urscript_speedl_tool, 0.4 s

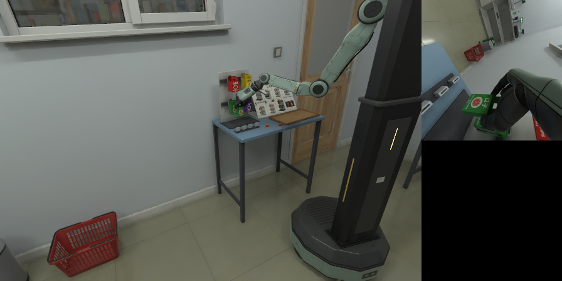R 184 445 1507, -25 79 56, -91 0 -41, 34, tips 19 19 149, 20 91 150, 8 54 75, -14 52 67. Base. Camera 622, -3 43 90, 100 8 0

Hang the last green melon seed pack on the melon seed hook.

speedl(in_tool([-0.026, 0.001, 0.018, 0.00, 0.00, 0.00]), a=5)
rq_move(213)
set_thumb([0.000, 0.000, 0.000])
set_index([0.000, 0.000, 0.000])
set_middle([0.000, 0.000, 0.000])
set_ring([0.000, 0.000, 0.000])
set_base([0.000, 0.000, 0.000])
